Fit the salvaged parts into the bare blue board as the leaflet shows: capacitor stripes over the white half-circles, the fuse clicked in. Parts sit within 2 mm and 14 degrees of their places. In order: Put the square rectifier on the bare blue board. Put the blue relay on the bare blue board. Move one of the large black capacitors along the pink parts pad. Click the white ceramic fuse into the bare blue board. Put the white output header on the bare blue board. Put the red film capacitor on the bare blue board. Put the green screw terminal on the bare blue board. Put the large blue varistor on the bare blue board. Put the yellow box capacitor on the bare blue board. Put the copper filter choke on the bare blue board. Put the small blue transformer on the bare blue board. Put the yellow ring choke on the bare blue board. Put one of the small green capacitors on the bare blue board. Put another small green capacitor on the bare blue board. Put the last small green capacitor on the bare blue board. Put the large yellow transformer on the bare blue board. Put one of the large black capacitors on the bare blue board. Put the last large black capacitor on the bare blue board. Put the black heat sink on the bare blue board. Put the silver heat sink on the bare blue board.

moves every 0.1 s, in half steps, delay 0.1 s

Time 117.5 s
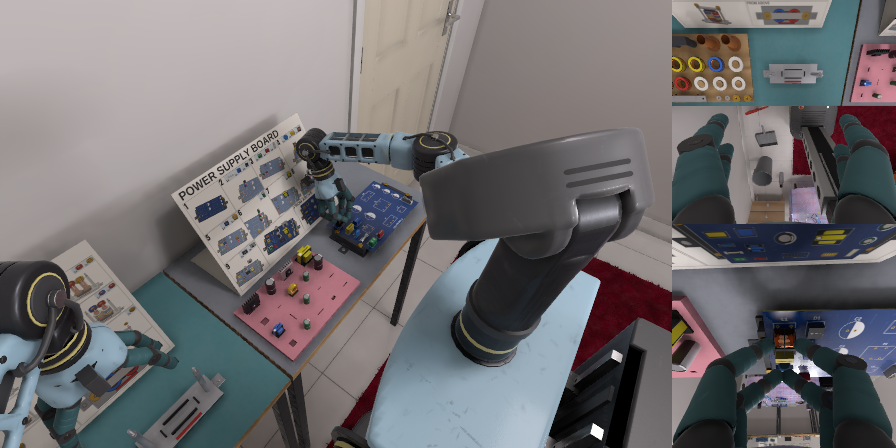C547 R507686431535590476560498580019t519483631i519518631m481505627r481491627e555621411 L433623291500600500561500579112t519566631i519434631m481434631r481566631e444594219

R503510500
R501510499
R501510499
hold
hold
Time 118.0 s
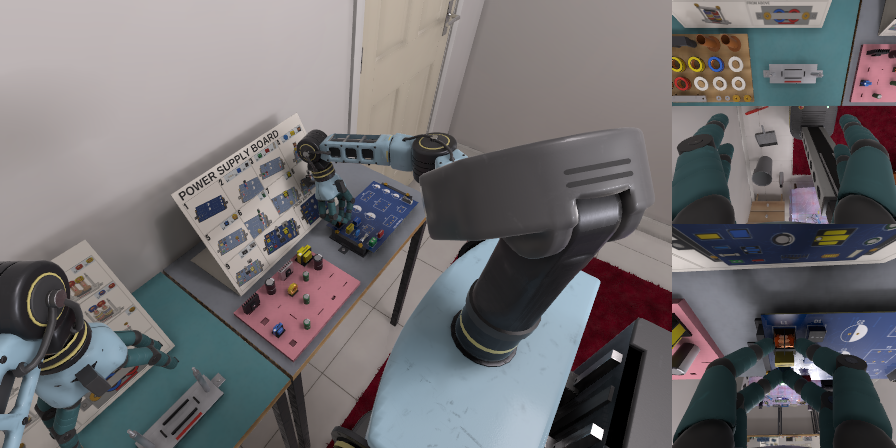C547 R507687431534590475560499580019t519483631i519518631m481505627r481491627e555622411 L433623291500600500561500579112t519566631i519434631m481434631r481566631e444594219

R501502499
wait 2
Rt500504499i500493498m500499500r500501500
Rt500499500i500499500m500499500r500499500
Rt500498500i500502500m500502500r500498500
R501502499t500496500i500504500m500504500r500496500
Rt500496500i500504500m500505500r500496500
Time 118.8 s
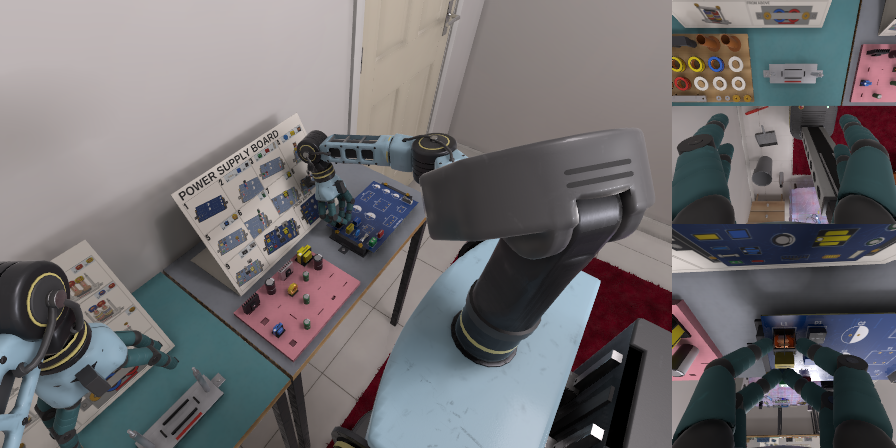C547 R507688431534591475560499580023t519481632i519520631m481506628r481490628e555622411 L433623291500600500561500579112t519566631i519434631m481434631r481566631e444594219

hold
Ri500499500m500509502r500494502
Rm500510503r500494503
R500492497m500510503r500493503
R500476494
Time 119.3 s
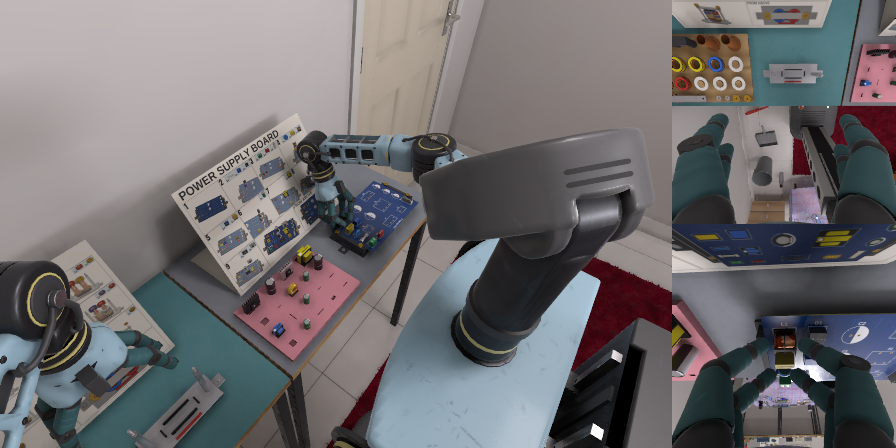C547 R507688431534590475560499580028t519478632i519522631m481516630r481483630e555622411 L433623291500600500561500579112t519566631i519434631m481434631r481566631e444594219

R496460482t500499500i500501500m500505501r500495501
R489454460
R477460433501500501500e507476504
R466474408503500503500i500501500m500502500
R458488390501500504500m500501500
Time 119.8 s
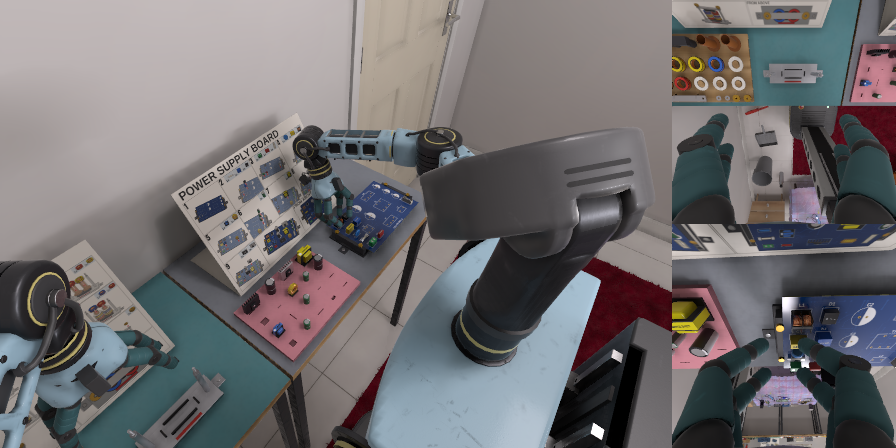C547 R504680423534591476560499580029t519477632i519522631m481522631r481478631e557619412 L433623291500600500561500579112t519566631i519434631m481434631r481566631e444594219

R454496380501500504500
R452500376501500504500
R452502373501500504500
R452502373500502506500
R452502373501502507500
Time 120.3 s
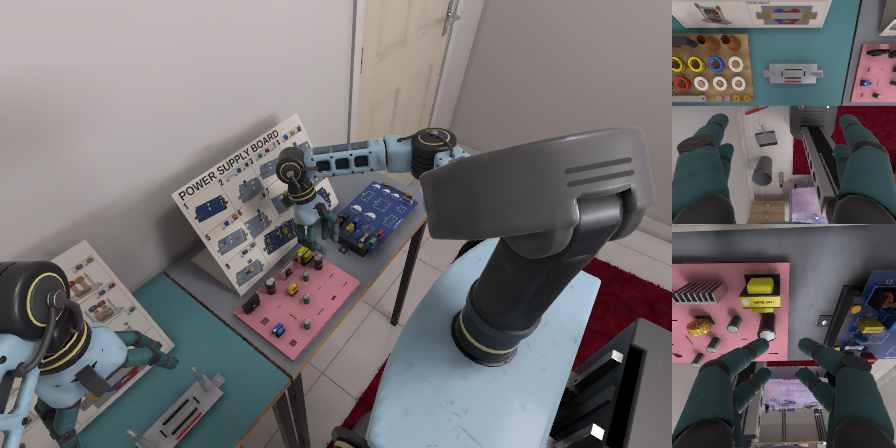C547 R494679399531593478560498580030t519477632i519523631m481523631r481477631e554619411 L433623291500600500561500579112t519566631i519434631m481434631r481566631e444593219

R452504373
R454504375503500506500
R454504375503500506500
R454502375501500507500e435498465
R457502381
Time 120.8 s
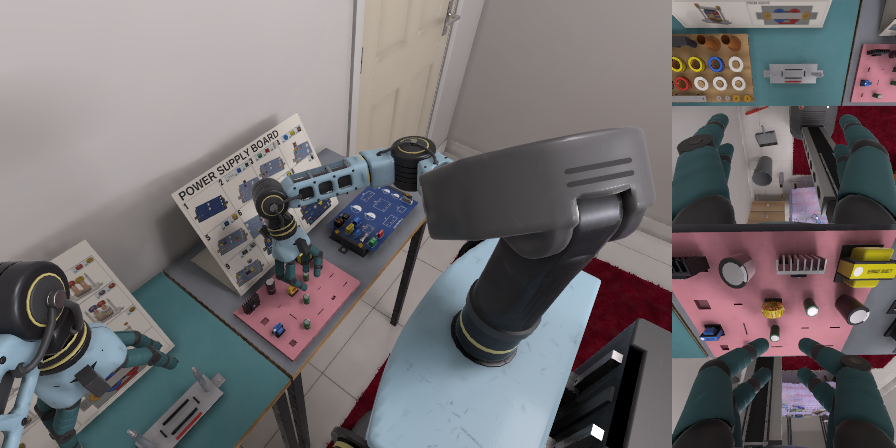C547 R484679373528594481560499580030t519477632i519523631m481523631r481477631e543621406 L433623291500600500561500579112t519566631i519434631m481434631r481566631e444593219

R458504390501500504500
R463510405501500504500
R470518420
R478524440
R488530462
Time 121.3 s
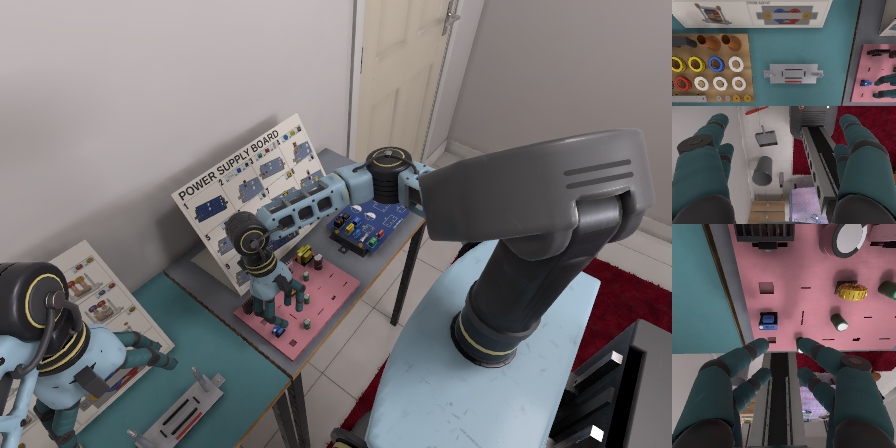C547 R475681352526595482560499580030t519477632i519523631m481523631r481477631e530622397 L433623290500600500561500579112t519566631i519434631m481434631r481566631e444593219

R496526479
R500518492
hold
hold
hold
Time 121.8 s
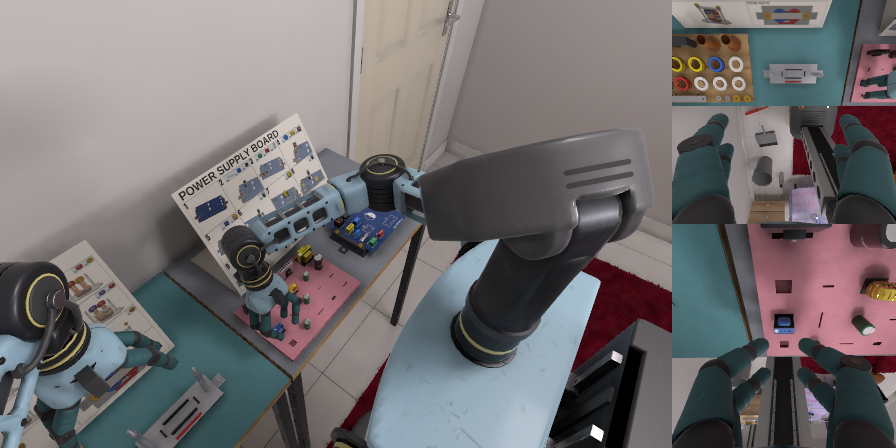C547 R474685348525595481560500580030t519477632i519523631m481523631r481477631e527624394 L433623291500600500561500579112t519566631i519434631m481434631r481566631e444593219

hold
hold
hold
R504502501
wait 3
R501516501
R501528501
R501536501
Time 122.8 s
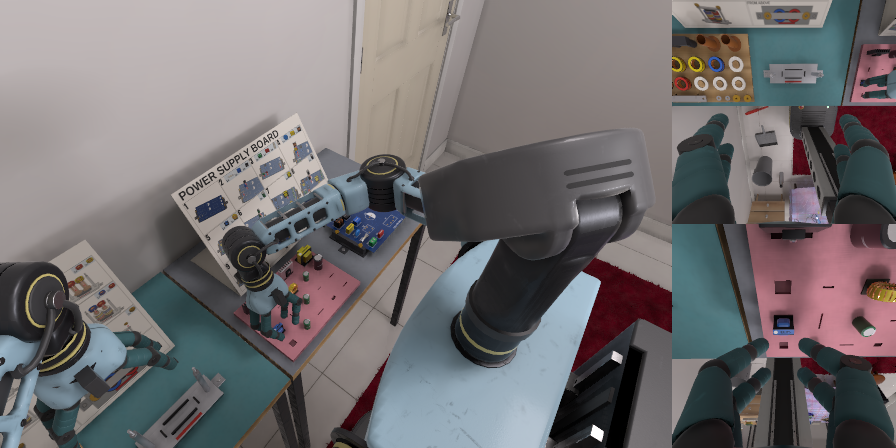C547 R474686348525595481560500580030t519477632i519523631m481523631r481477631e527624394 L433623290500600500561500579112t519566631i519434631m481434631r481566631e444593219

R503534500
R503526500
R503518500
hold
hold
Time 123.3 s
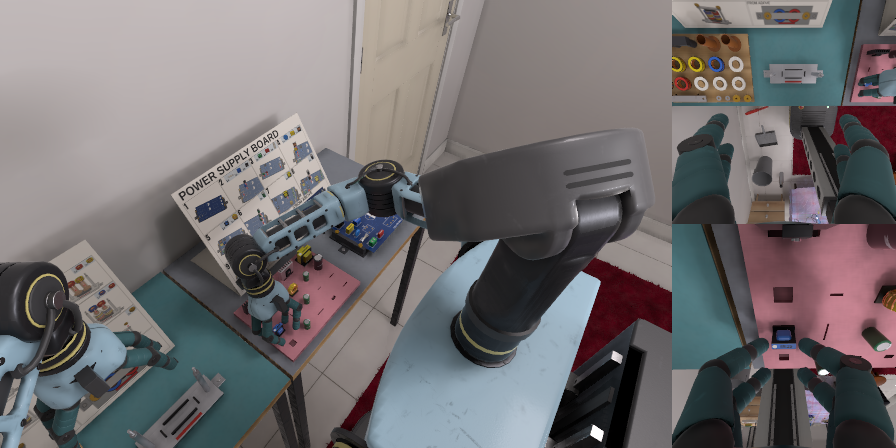C547 R474692348525595481560500580030t519477632i519523631m481523631r481477631e527627393 L433623291500600500561500579112t519566631i519434631m481434631r481566631e444593219

hold
Rt500507499i500494500m500495500r500505500
hold
Rr500505500
Rt500501500i500499500m500495500r500505500
Rt500502499i500495498m500497499r500503499
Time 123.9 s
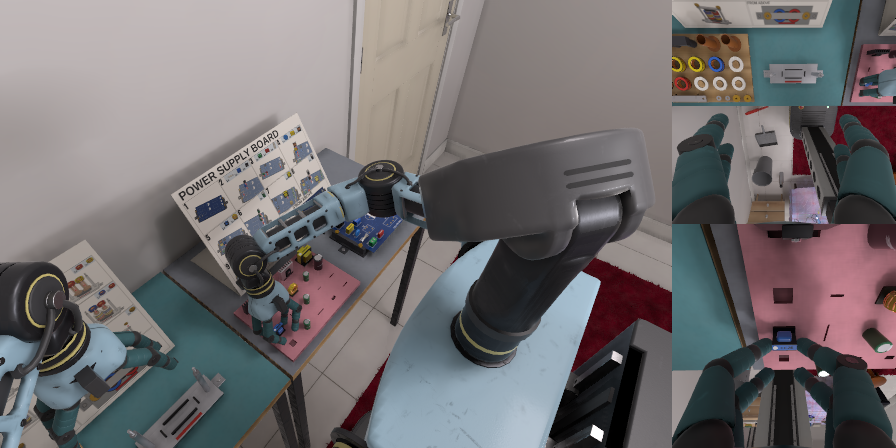C547 R474692348525595481560500580022t519482631i519520632m481519631r481482631e527627393 L433623291500600500561500579112t519566631i519434631m481434631r481566631e444593219

Rt500507498i500488496m500492497r500508497
Rt500511496i500483493m500487494r500513494
Rt500511496i500482493m500487495r500513494
R503500500t500512496
R503494500r500505498
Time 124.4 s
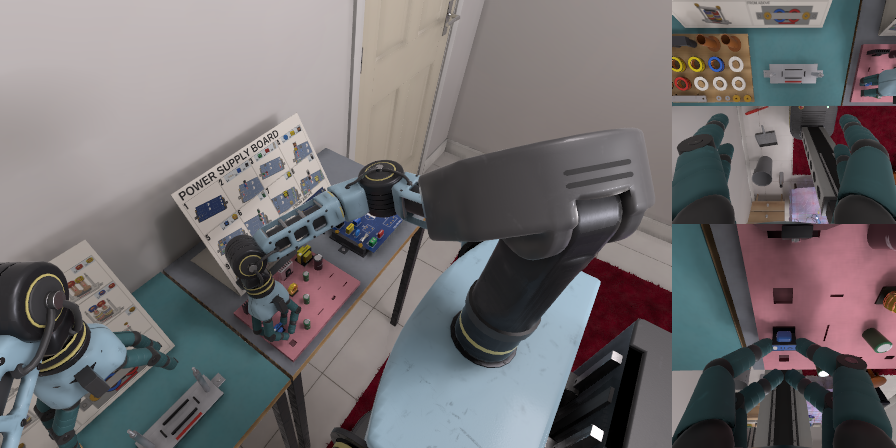C547 R474692348525595481560500580020t519482631i519518631m481507627r481493627e527627393 L433623291500600500561500579112t519566631i519434631m481434631r481566631e444593219

R503488500
R503480500
R503482500
hold
R501496499
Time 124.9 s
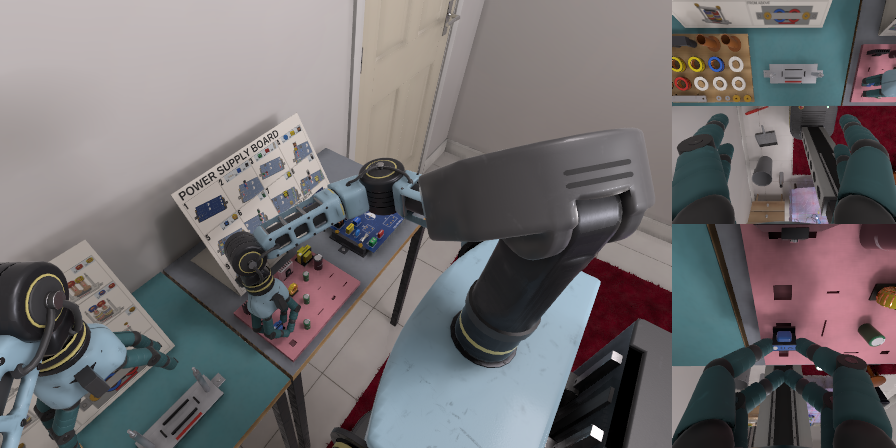C547 R474689348525595482560500580019t519483631i519518631m481506627r481494627e527626394 L433623291500600500561500579112t519566631i519434631m481434631r481566631e444593219

hold
hold
hold
R504484501
R506466506
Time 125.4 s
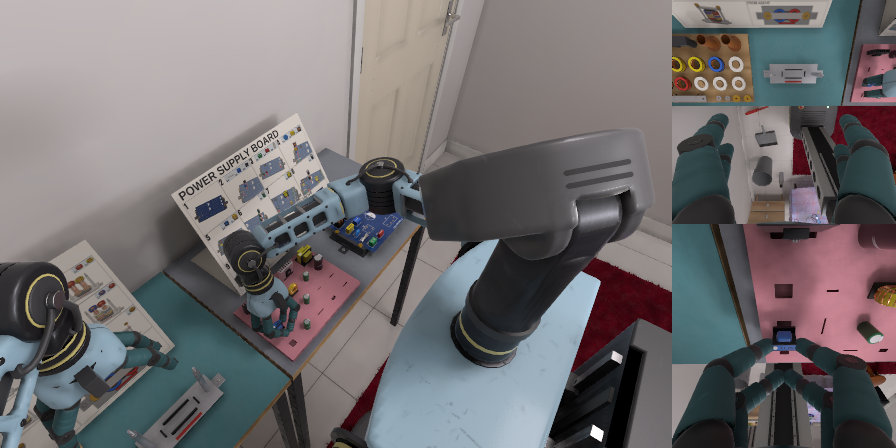C547 R474688348525595481560500580019t519483631i519518631m481506627r481494627e527626393 L433623291500600500561500579112t519566631i519434631m481434631r481566631e444593219

R517452520
R529450539
R548462564
R564476586
R573488599
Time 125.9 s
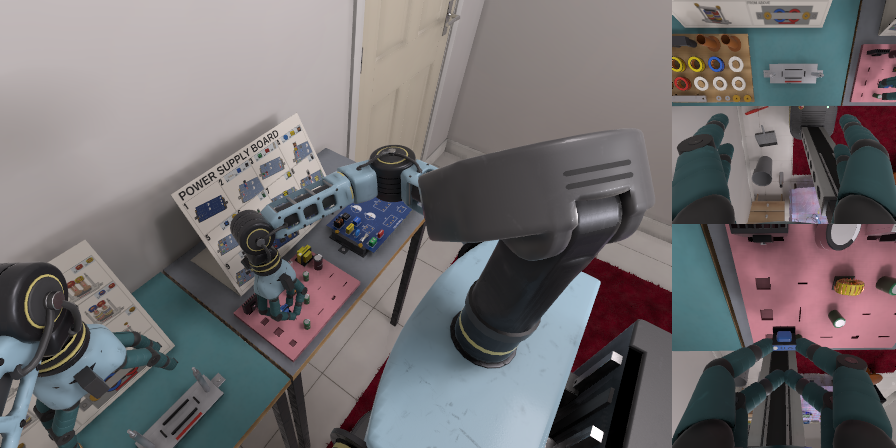C547 R479679355524595482560500580019t519483631i519518631m481506627r481494627e532622399 L433623290500600500561500579112t519566631i519434631m481434631r481566631e444593219

R578496606501500499500
R579500607
R580502609
R582504607
R582504607
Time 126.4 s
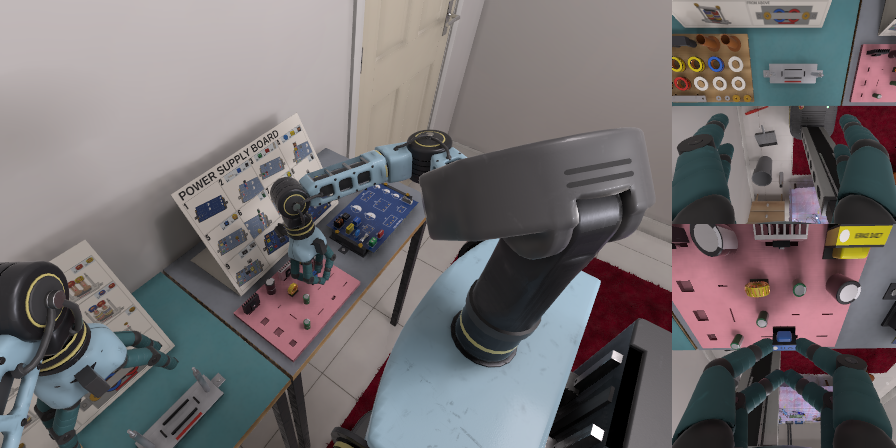C547 R494678377524595482560500580019t519483631i519518631m481506627r481494627e552620410 L433623291500600500561500579112t519566631i519434631m481434631r481566631e444594219

R582504607
R580502606
R579502607
R579502607
R579502607503500500500
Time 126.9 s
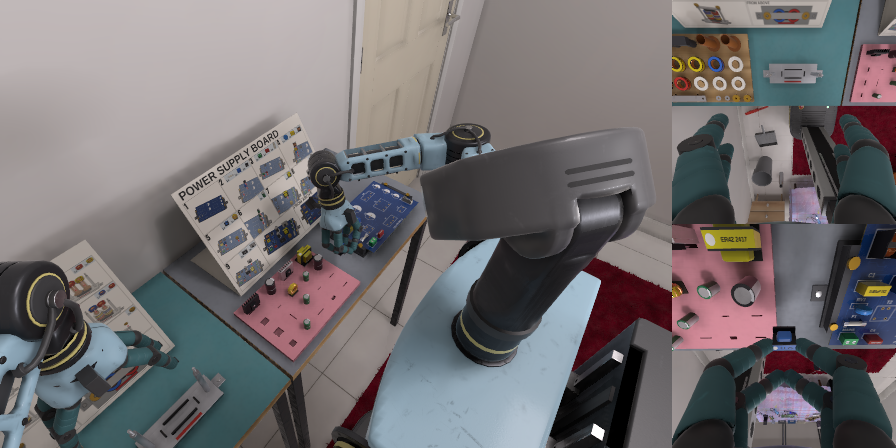C547 R511678400524595482560500580019t519483631i519518631m481506627r481494627e572618414 L433623291500600500561500579112t519566631i519434631m481434631r481566631e444593219

R578502603
R573506596
R565512587e543488495
R553524572
R540534553
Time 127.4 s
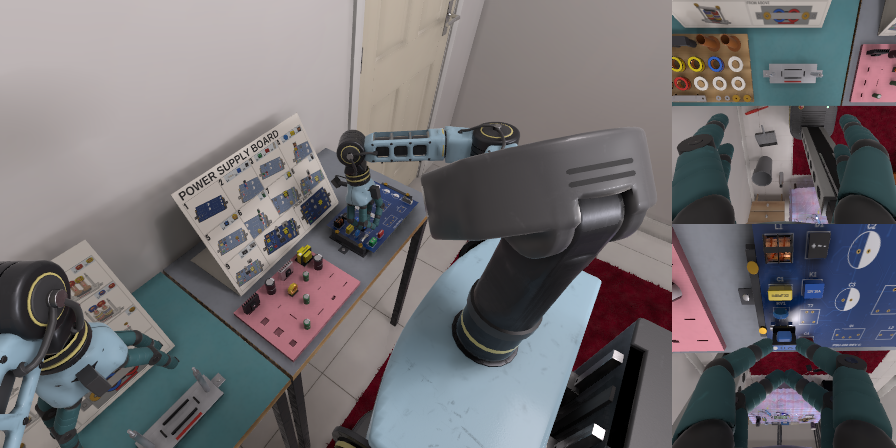C547 R526680420524595482561500580019t519483631i519518631m481506627r481494627e586616413 L433623291500600500561500579112t519566631i519434631m481434631r481566631e444593219

R525540532
R515538516
R506526506
hold
hold
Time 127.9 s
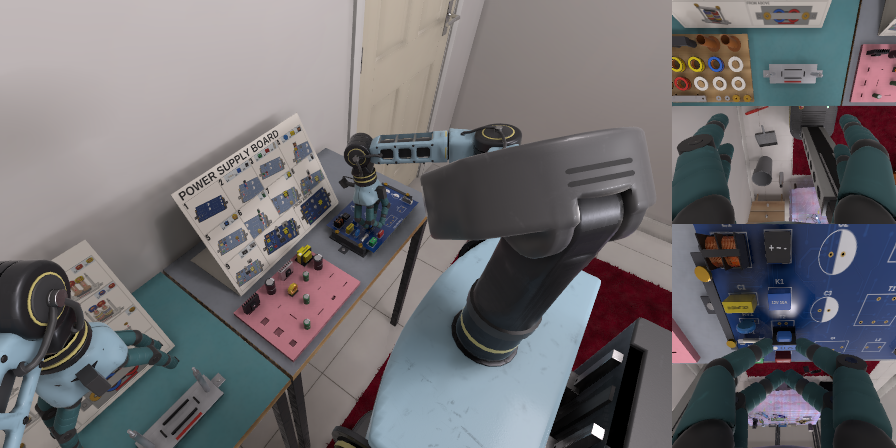C547 R530686426525595482560499580019t519483631i519518631m481506627r481494627e587617413 L433623291500600500561500579112t519566631i519434631m481434631r481566631e444593219

hold
hold
hold
hold
R500500497
hold
hold
R500502497
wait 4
R501504499501498499500
R501506499
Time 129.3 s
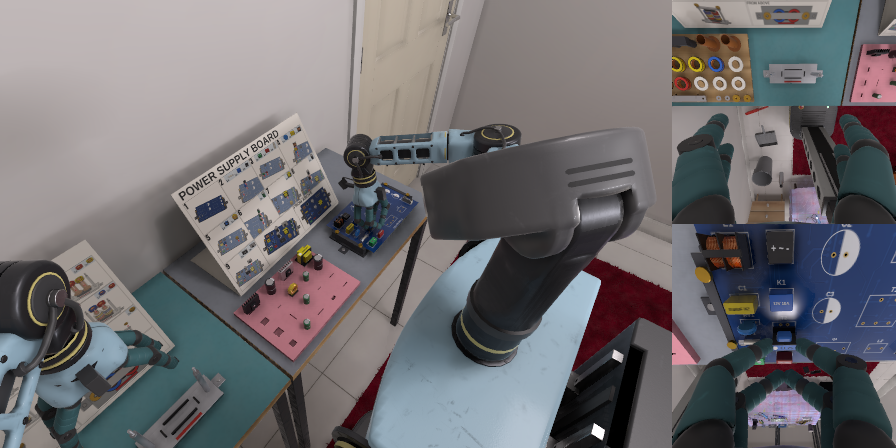C547 R530687426525595483560499580019t519483631i519518631m481506627r481494627e587617413 L433623291500600500561500579112t519566631i519434631m481434631r481566631e444593219

R501508499
R501510499
R501510499
R501508499
hold
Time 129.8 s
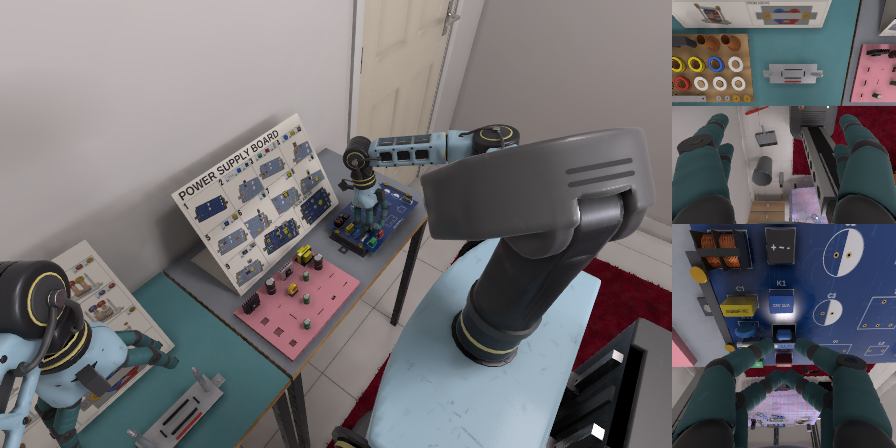C547 R530688426525595483560498580019t519483631i519518631m481506627r481494627e587618413 L433623291500600500561500579112t519566631i519434631m481434631r481566631e444593219

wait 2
Rt500509497i500487496m500497499r500503499
Rt500503499i500495499m500499500r500501500
Rt500499500i500501500m500501500r500499500
Rt500497500i500503500m500503500r500497500
Rt500496500i500503500m500504500r500496500
Rr500497500
Rt500499500i500500499m500506501r500494501
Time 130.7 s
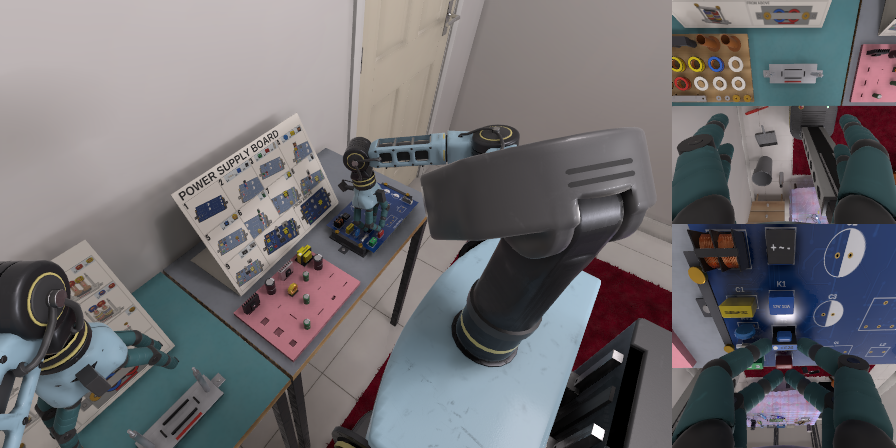C547 R530688426525595483560498580025t519480631i519521631m481509627r481491627e587618413 L433623291500600500561500579112t519566631i519434631m481434631r481566631e444593219

Rm500508502r500492502
R501498499m500508503r500491503
R500484497m500507502
R497466494500502500500t500504500i500496500m500501502r500499502
R483452480500512500500t500503499i500496499m500498500r500503500
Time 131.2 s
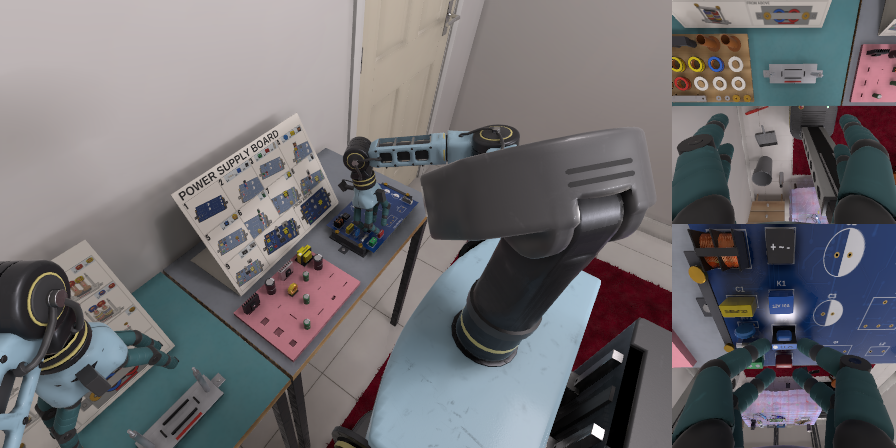C547 R530688426525595483560498580026t519479631i519521631m481518630r481482630e587618413 L433623291500600500561500579112t519566631i519434631m481434631r481566631e444593219

R467448463499524499500t500503501i500497501m500499501r500501501
R443462438497544497500t500503499i500496499m500496499r500504499
R423476421494560497500t500501501i500499501m500500501r500499501
R412490412494572497500
R411496411493578498500e449502505
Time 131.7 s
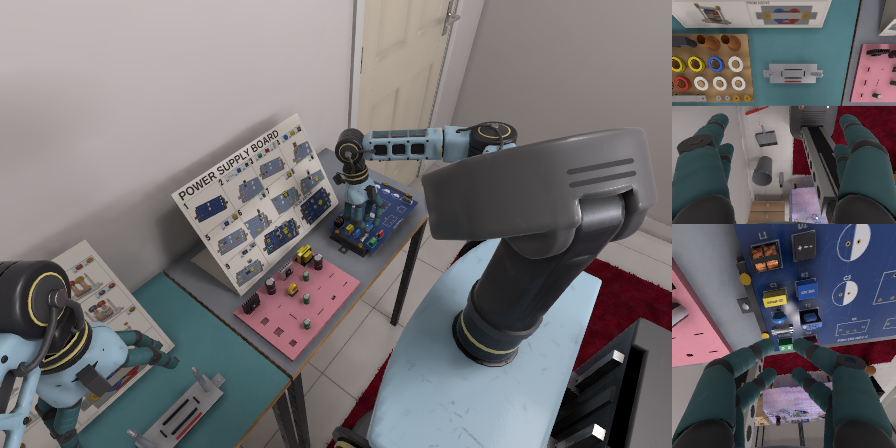C547 R521679417522595478575498566017t519483630i519517630m481516630r481484630e583616413 L433623291500600500561500579112t519566631i519434631m481434631r481566631e444593219

R412498412493582498500
R415500415492584500500
R416500417492584500500
R415502418491584503500
R412502418491584503500
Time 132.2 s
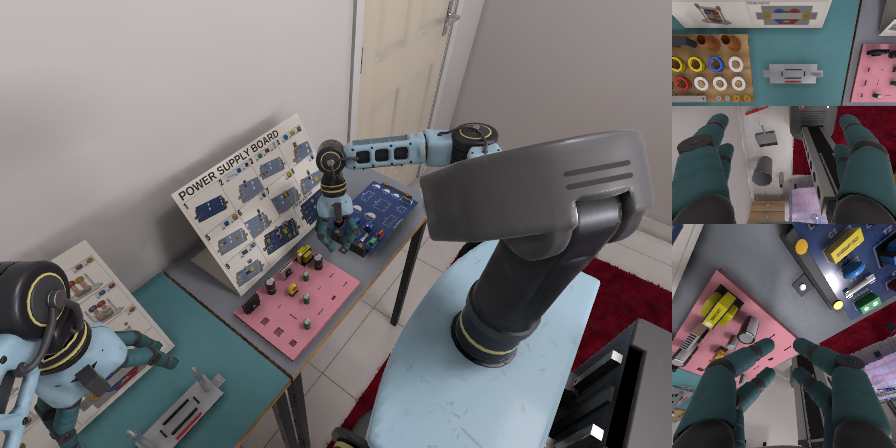C547 R502678399506593465599498514018t519483631i519517631m481517631r481482631e575618414 L433623291500600500561500579112t519566631i519434631m481434631r481566631e444594219

R412500418493582504500
R416500419493576504500
R422502422494568506500
R432508432494556506500
R444516445497544506500
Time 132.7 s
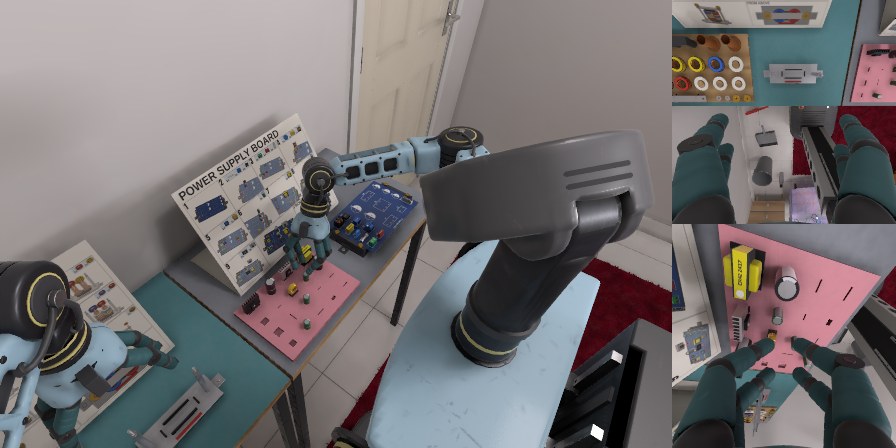C547 R484678382484592464591499458018t519483631i519517631m481517631r481482631e568620413 L433623291500600500561500579112t519566631i519434631m481434631r481566631e444594219

R460522461499528504500
R475526474499516504500
R487520487e486500497
R497512494499504501500
hold
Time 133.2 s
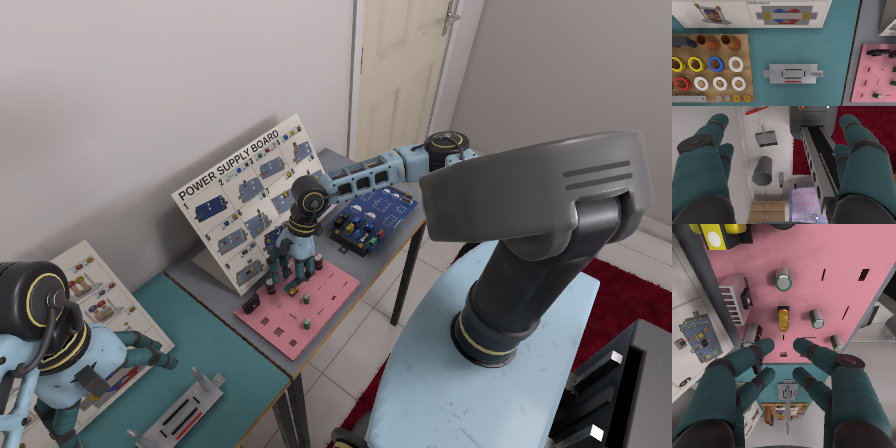C547 R475682374475591466580500440018t519483631i519517631m481517631r481482631e562622412 L433623291500600500561500579112t519566631i519434631m481434631r481566631e444594219

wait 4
R501502501
hold
hold
hold
R503516500
R501530499
R501538499
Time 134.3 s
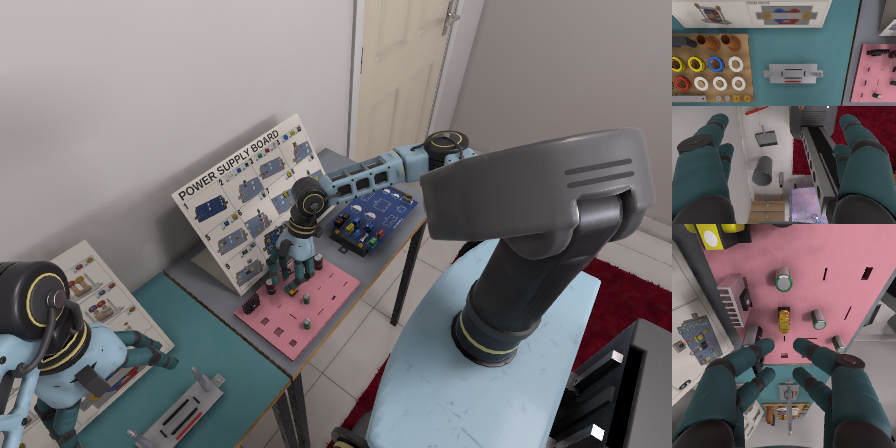C547 R474683375475591466580500440018t519483631i519517631m481517631r481482631e562622412 L433623291500600500561500579112t519566631i519434631m481434631r481566631e444593219

R501536499
R503526500
R503518500
hold
hold
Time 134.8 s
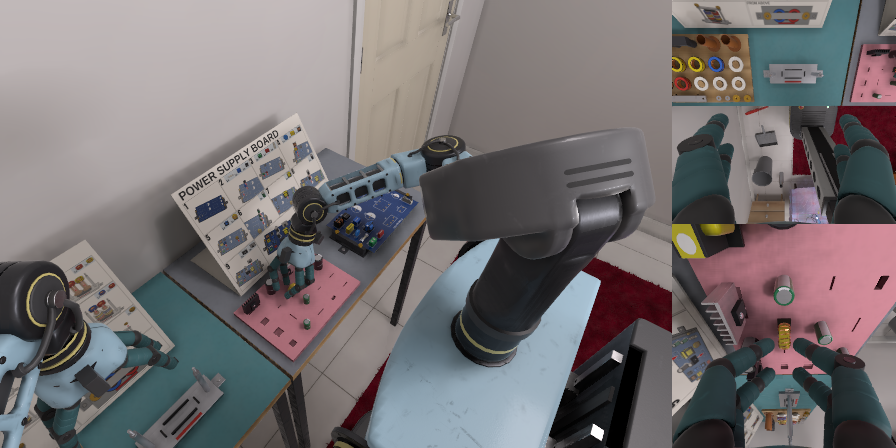C547 R475689375475591466580500440018t519483631i519517631m481517631r481482631e561624412 L433623291500600500561500579112t519566631i519434631m481434631r481566631e444593219

hold
Rt500506500i500495500m500494500r500506500
hold
Rt500506500i500495500m500494500r500506500
Rt500503499i500497499m500497499r500504499
